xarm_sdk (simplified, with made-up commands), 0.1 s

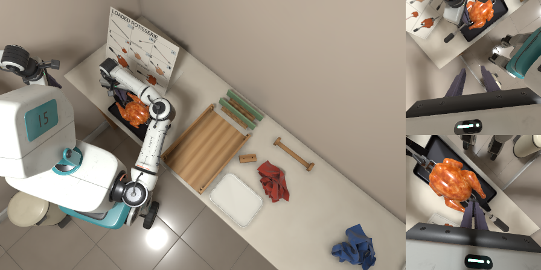R 471 55 128, 0 0 -100, -18 98 0, 7. L 311 206 348, 9 0 -100, -76 -64 -7, 46. Base. Camera 14 -418 1286, 33 3 -94, 32 -94 9
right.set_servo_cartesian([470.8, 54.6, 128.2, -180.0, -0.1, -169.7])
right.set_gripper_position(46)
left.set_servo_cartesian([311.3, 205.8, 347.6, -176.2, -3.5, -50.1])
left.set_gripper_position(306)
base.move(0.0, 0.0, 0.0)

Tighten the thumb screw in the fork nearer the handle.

right.set_servo_cartesian([470.8, 54.5, 128.2, -180.4, -0.4, -198.7])
right.set_gripper_position(0)
base.move(0.0, 0.1, 0.0)
